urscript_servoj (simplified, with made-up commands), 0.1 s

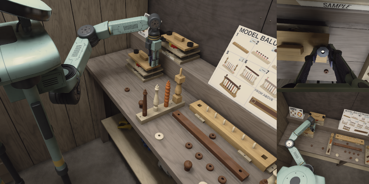R joints -55 108 82 83 73 100 -34, 770 111 116, 0 0 -100, 6 -100 0, 32. Torso joints 619. Base. Camera 113 -821 763, 41 68 -61, 86 -51 0
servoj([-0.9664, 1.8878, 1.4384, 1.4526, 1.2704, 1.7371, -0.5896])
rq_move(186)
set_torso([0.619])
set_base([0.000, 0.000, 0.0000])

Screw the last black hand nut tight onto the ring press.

servoj([-0.9616, 1.8533, 1.4013, 1.4514, 1.3051, 1.7691, -0.0859])
rq_move(255)
set_base([0.000, 0.000, 0.0001])
